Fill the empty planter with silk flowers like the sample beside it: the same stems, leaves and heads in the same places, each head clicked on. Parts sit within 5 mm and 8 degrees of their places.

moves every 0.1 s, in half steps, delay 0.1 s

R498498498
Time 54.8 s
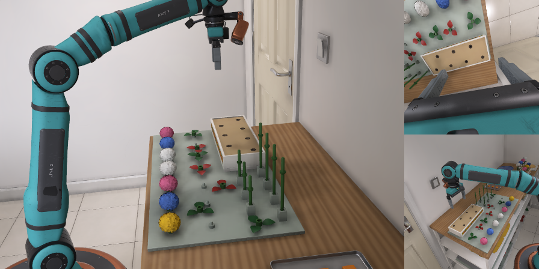C523 R514576585500600500496500600110

E490496
E466486
E432472
E400458
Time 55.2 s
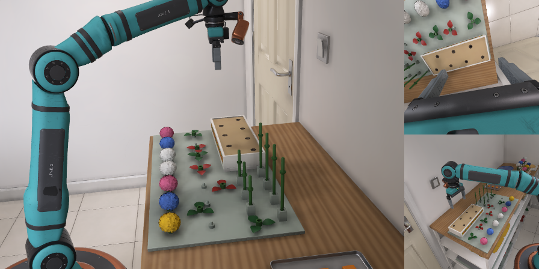C523 R514576585500600500496500600110

E379450
E375448
E388453
E416465
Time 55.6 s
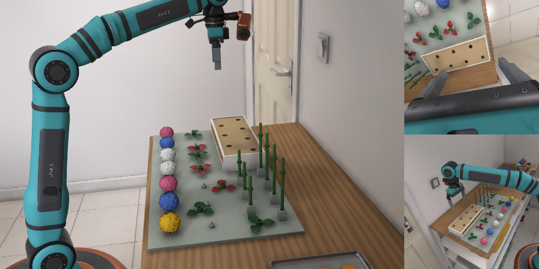C523 R514576585500600500496500600110

hold
hold
hold
hold
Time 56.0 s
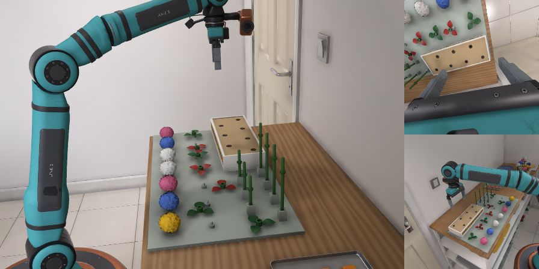C523 R514576585500600500496500600110

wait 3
E504501
E521506
E550514
E584523
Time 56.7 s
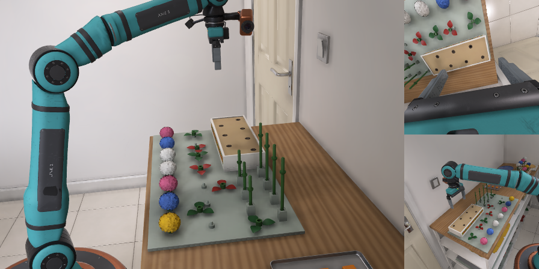C523 R514576585500600500496500600110

E614531
E638538
E651542
E654543
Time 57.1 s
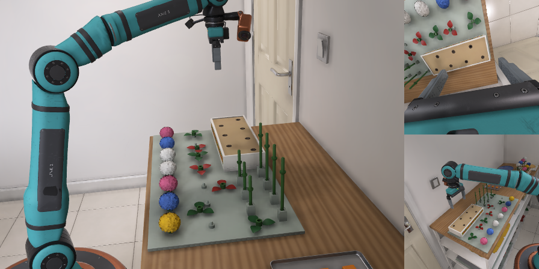C523 R514576585500600500496500600110

E646540
E627535
E598527
E563517
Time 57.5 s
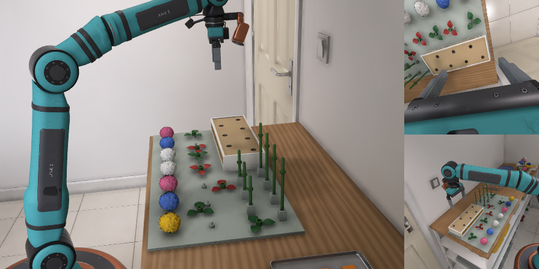C523 R514576585500600500496500600110

hold
hold
hold
hold
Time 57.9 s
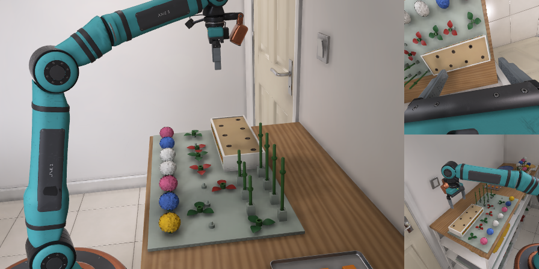C523 R514576585500600500496500600110

hold
hold
R501496472500510500460
R504496444500520500460
R508500412500530500460
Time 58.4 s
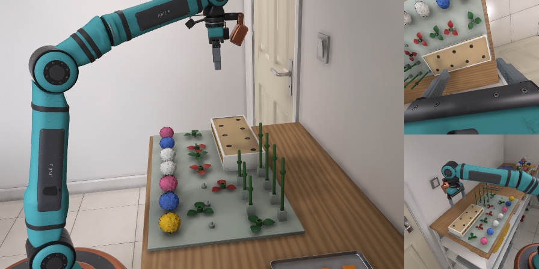C523 R514576582500600500502500600080

R510506398500538500460
R511512389500542498461
R512516388500542498500
R509516386500542498500
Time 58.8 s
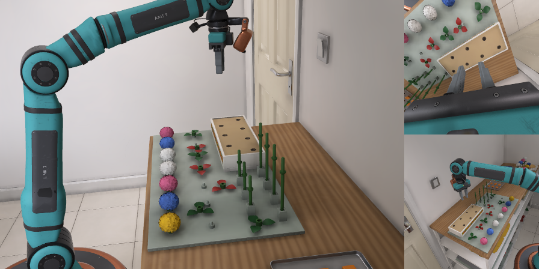C523 R516578565500600500523500597030

R513518387500542500500
R511520386500542500500
R511520387500542500500
R510522387497542499500
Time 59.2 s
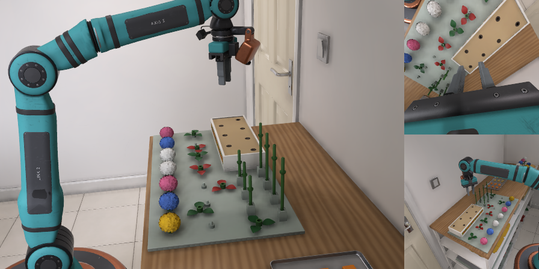C523 R519582545500600501548499588030

R512524388497542499500
R513528389497542499500
R513528390500542500500
R512530392500542500500
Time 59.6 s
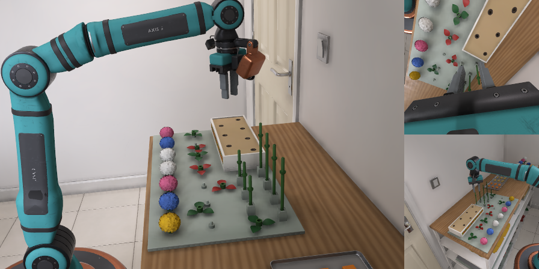C523 R521587524500600500570500572030

R512532392499542499500
R509534393497542500500
R511538394497542500500
R511544396498542499500
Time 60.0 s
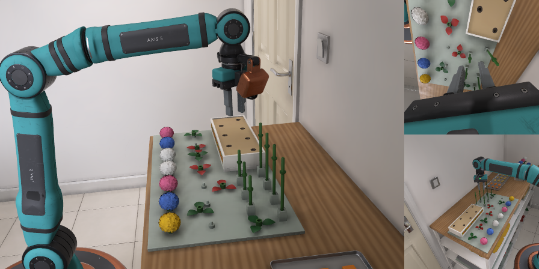C523 R523593505500600500586500550030

R511550399498542499500
R510558406500542500500
R508564415500540500500
R506566439498534499500
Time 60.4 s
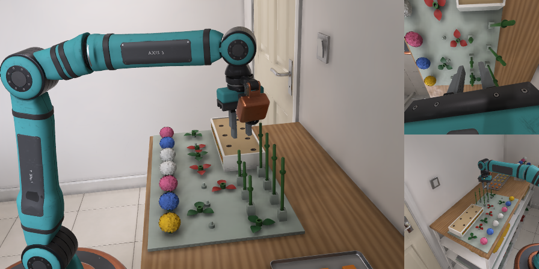C523 R526603486500600501597500525030

R502556464498528500500
R498534486498516500500
R499514496
hold
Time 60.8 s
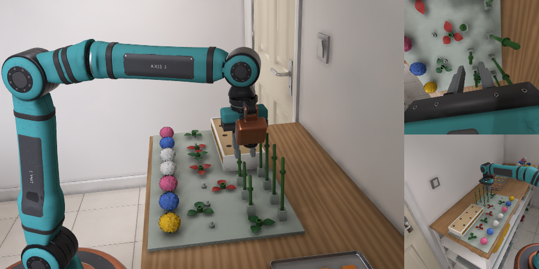C523 R527613480500600500599500510030

hold
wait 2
R498496502
R496494502
hold
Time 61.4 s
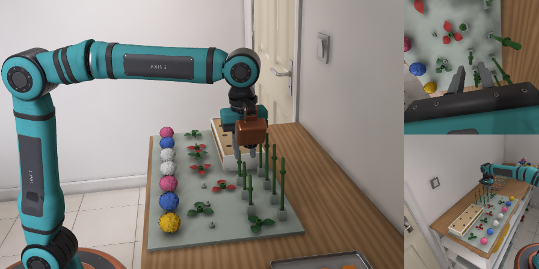C523 R526613480500600500599500510030

hold
hold
R498512502
R498524502
R496538502
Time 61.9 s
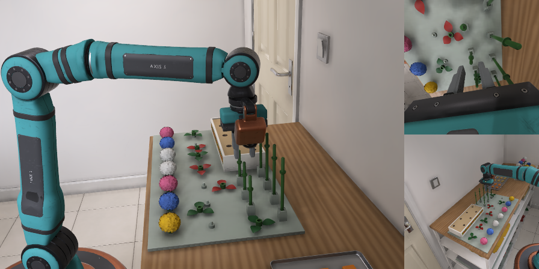C523 R526614480500600500599500510030

R496540502
R496536502
R498526502
R496514502
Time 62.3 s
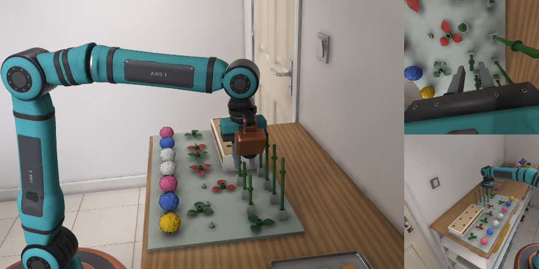C523 R526620480500600500599500510030

hold
hold
hold
hold
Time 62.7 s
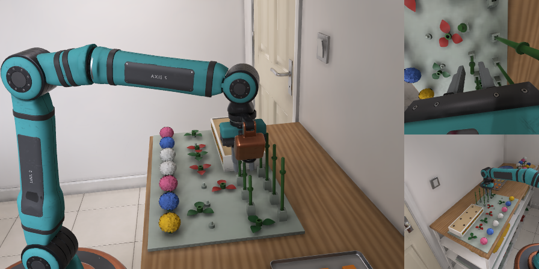C523 R526622480500600500599500510030

R500498500500500500477
hold
hold
R498498502
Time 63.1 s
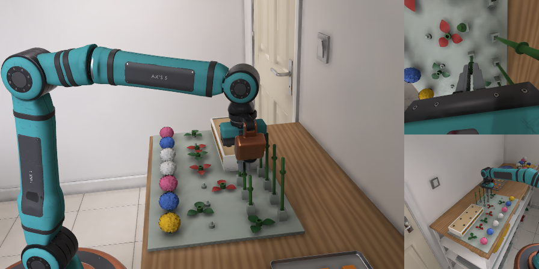C523 R526622480500600500599500510007

R498482502
R498454502500500500497
R498420504
R495392510
R495380528
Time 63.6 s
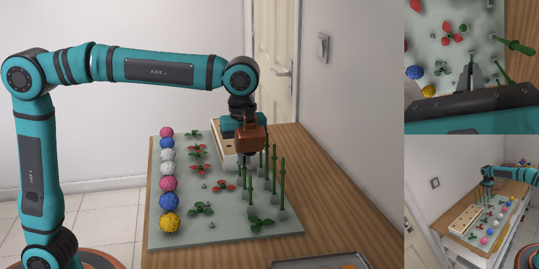C523 R526613480500600500599500510007

R493380552
R490398579
R487422603
R486446619
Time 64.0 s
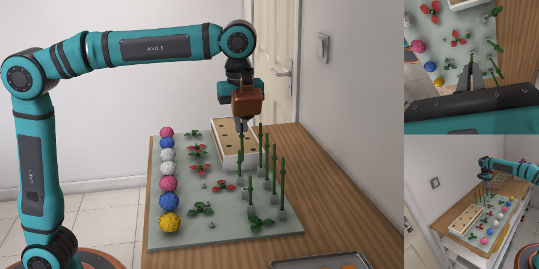C523 R525595488500600500599500510007

R485468627
R485484631
R484498633
R484510633
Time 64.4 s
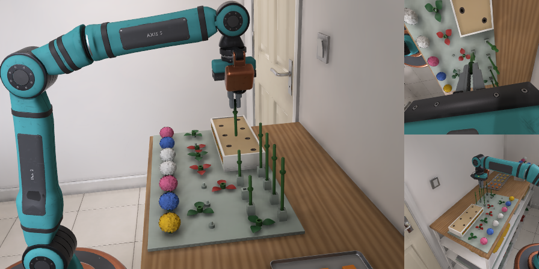C523 R523588510500600499599500510006

R484518633
R485526631
R483534629
R485546625
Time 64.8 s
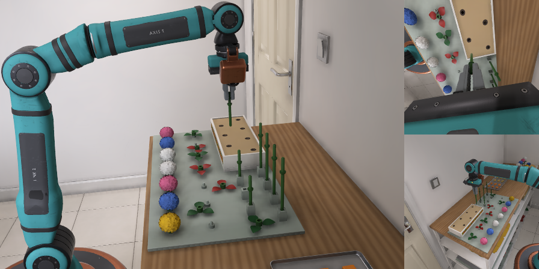C523 R520590534500600499599500510006

R486556621
R487562603
R490562573
R494548542
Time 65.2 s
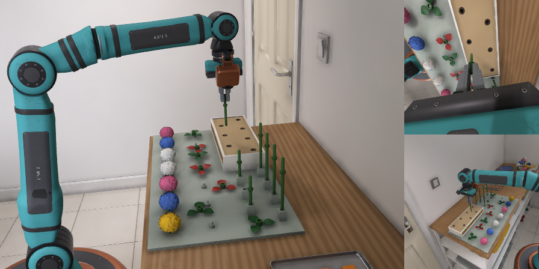C523 R518601558500600499599500510006

R496526518
hold
hold
hold
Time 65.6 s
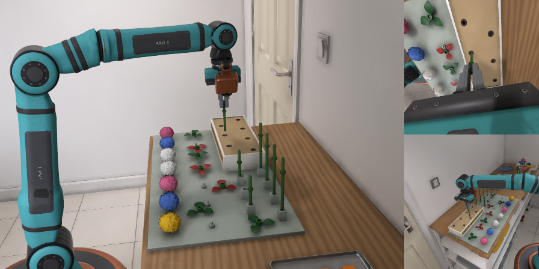C523 R517606562500600500599500510006

hold
hold
R498498496
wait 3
R496508496
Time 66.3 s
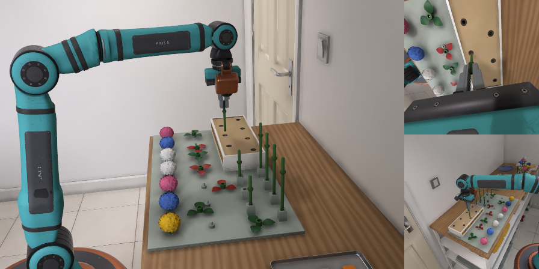C523 R517606561500600500599500510006

R494518495
R494524495
R496524498
R498528498
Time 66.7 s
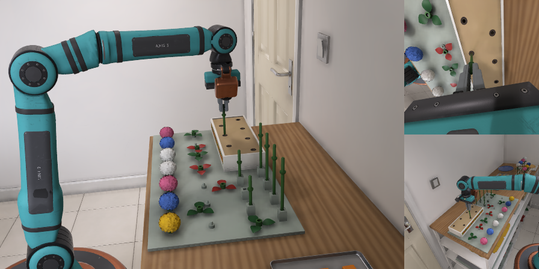C523 R517610561500600500599500510006

R498532498
R498534498
R498534500
R498526500
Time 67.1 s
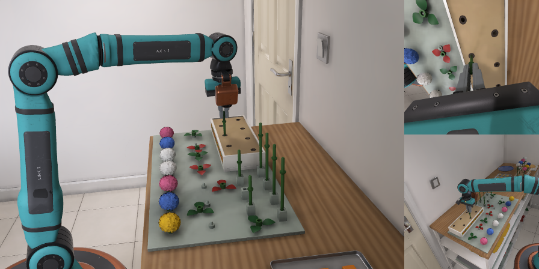C523 R517616561500600500599500510007

R498516500
R498508498
hold
hold
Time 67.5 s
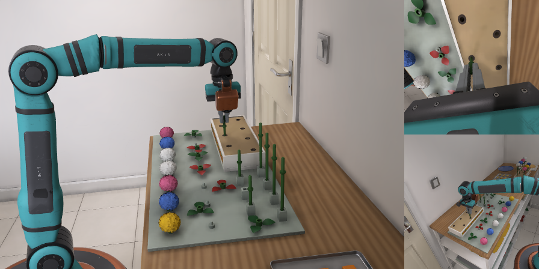C523 R517619561500600500599500510006

hold
R498498498500502500523
hold
hold
hold
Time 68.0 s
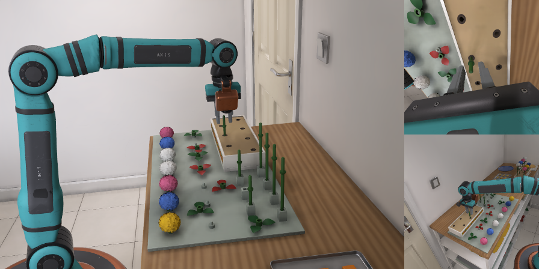C523 R517620561500600500600500509029

R498482500
R498454498
R500434476
R504432438
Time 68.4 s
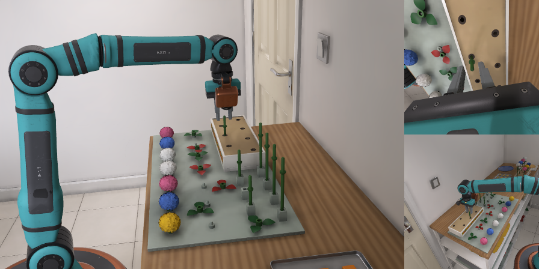C523 R517615561500600500600500509029

R509446400
R512464379
R512480371
R512488369
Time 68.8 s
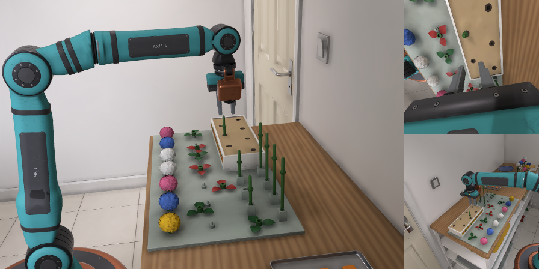C523 R519606543500600500600500509029

R513494367
R513498367
R513502367
R513502367
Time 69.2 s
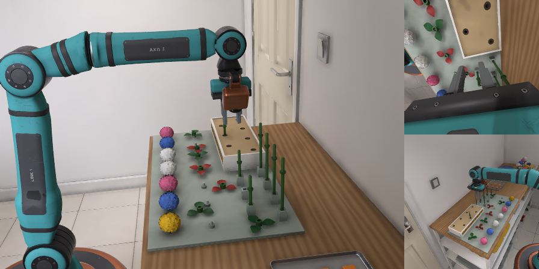C523 R522606519500600501600500509029

R513504367
R512508369
R512510369
R514512369
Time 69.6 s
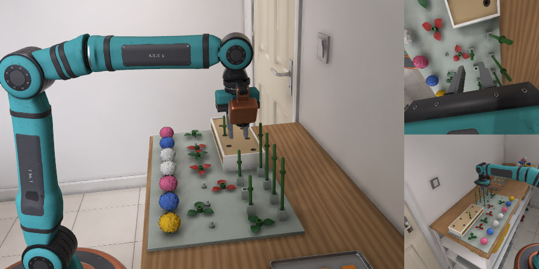C523 R525607492500600501600500509029

R514514369
R514518371
R511520385
R509524406
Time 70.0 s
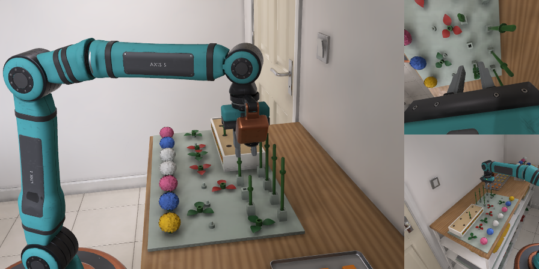C523 R527610469500600501600500509029

R506520438
hold
R499502492
hold
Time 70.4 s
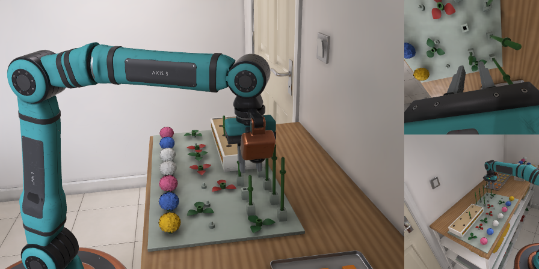C523 R528613461500600500600500509029

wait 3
R497498506
hold
hold
R500496502
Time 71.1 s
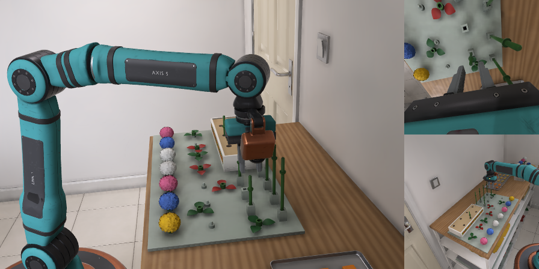C523 R528613462500600500600500509029

hold
hold
R496520502
R494540501
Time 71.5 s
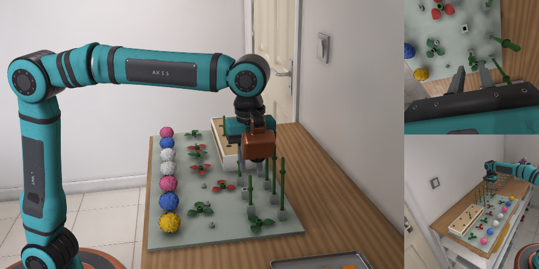C523 R529613462500600500600500509029

R496552502
R496544502
R498526502
hold
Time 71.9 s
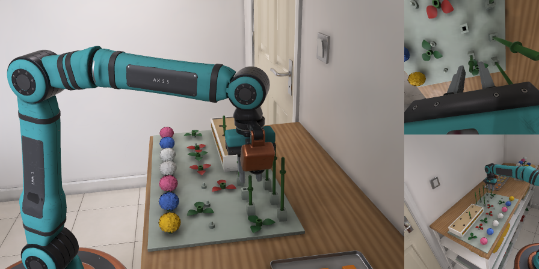C523 R528622462500600500600500509029

R498500502
hold
hold
R498498500500500500477
hold
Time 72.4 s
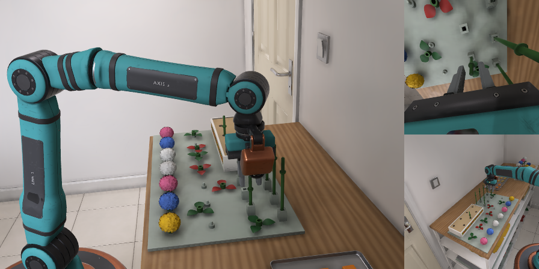C523 R528623462500600500600500509029

hold
R498496502
R498492502
R498470502500500498497
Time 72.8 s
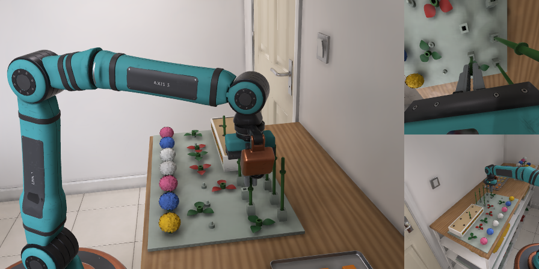C523 R528623461500600500600500509007

R498444502
R497410506
R497392514
R494392542
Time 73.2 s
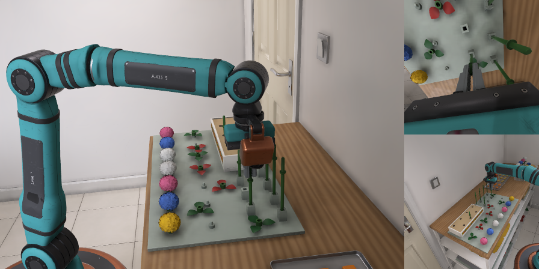C523 R528615462501600500600499509006

R489406571
R487428599
R485448613
R485466621
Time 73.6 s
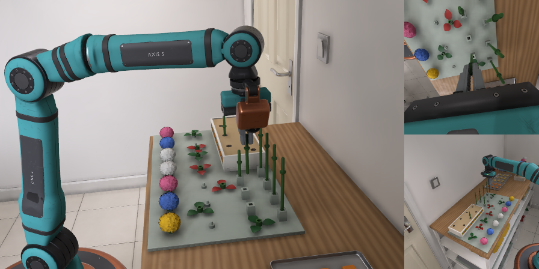C523 R527597472501600500600499509006

R484476623
R482484625
R482492627
R484500627
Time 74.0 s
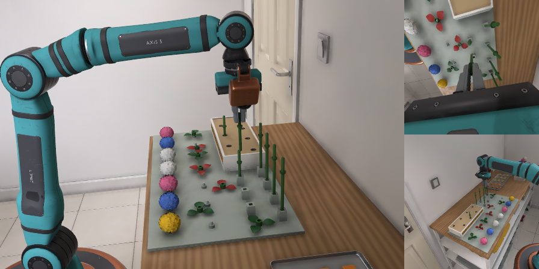C523 R524592497501600500600499509006

R484506625
R484514623
R483524621
R483538617
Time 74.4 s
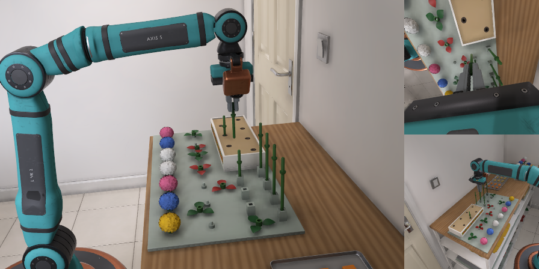C523 R522593517501600500600499509006

R486550607500498500500
R489556577
R493554548
R496536520502500500500
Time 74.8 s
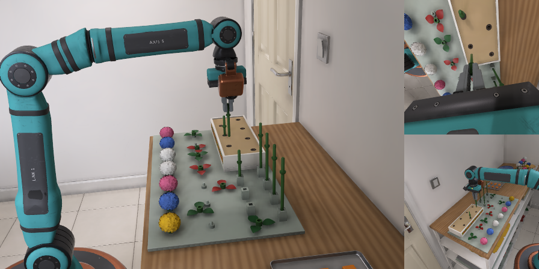C523 R519602537501600499599500510006

hold
hold
hold
hold
